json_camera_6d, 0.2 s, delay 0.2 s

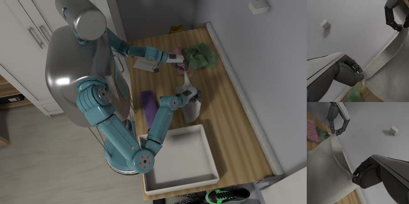R 222 -14 1100, 49 37 79, 61 -79 -1, 1, tips 15 41 123, 21 58 125, 4 56 125. L 180 -195 1224, 52 44 73, -85 27 44, 0, tips 17 -43 122, 23 -58 125, 4 -55 124. Base. Camera 1915, -11 -54 -84
{"right": {"position": [0.222, -0.014, 1.100], "rotation": [-0.621, -0.490, 0.612, 0.611, -0.791, -0.013], "gripper": 0.001, "thumb": [0.015, 0.041, 0.123], "index": [0.021, 0.058, 0.125], "middle": [0.004, 0.056, 0.125]}, "left": {"position": [0.180, -0.195, 1.224], "rotation": [0.008, 0.857, -0.516, -0.854, 0.275, 0.442], "gripper": 0.000, "thumb": [0.017, -0.043, 0.122], "index": [0.023, -0.058, 0.125], "middle": [0.004, -0.055, 0.124]}, "base": [0.000, 0.000, 0.000]}

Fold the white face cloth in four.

{"right": {"position": [0.249, -0.007, 1.120], "rotation": [-0.637, -0.511, 0.576, 0.644, -0.764, 0.033], "gripper": 0.000, "thumb": [0.018, 0.061, 0.115], "index": [0.020, 0.043, 0.119], "middle": [0.004, 0.050, 0.122]}, "left": {"position": [0.208, -0.189, 1.242], "rotation": [0.005, 0.850, -0.527, -0.891, 0.243, 0.383], "gripper": 0.000, "thumb": [0.018, -0.060, 0.115], "index": [0.020, -0.044, 0.120], "middle": [0.004, -0.050, 0.121]}, "base": [0.000, 0.000, 0.000]}
